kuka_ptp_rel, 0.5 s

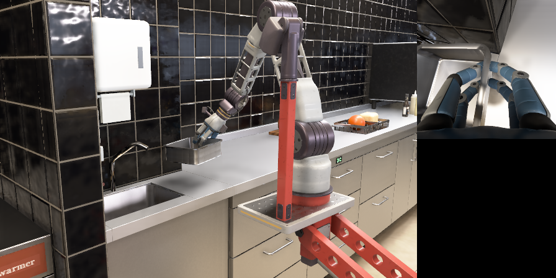R joints 9 18 128 76 31 -7, 803 48 982, 44 44 -78, 42 -87 -25, 0, tips 18 -4 146, 18 8 145, -18 9 145, -18 -4 145. Torso joints 400. Base. Camera -465 1014 1337, 76 -61 -21, -63 -78 -1

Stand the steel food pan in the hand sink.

PTP_REL {A1 -19.11, A2 -5.32, A3 4.59, A4 -9.11, A5 -22.11, A6 33.91}
SET_thumb({thumb_x -0.2, thumb_y 1.1, thumb_z -1.3})
SET_index({index_x 0.0, index_y 0.0, index_z 1.2})
SET_ring({ring_x 0.0, ring_y -0.4, ring_z 1.3})
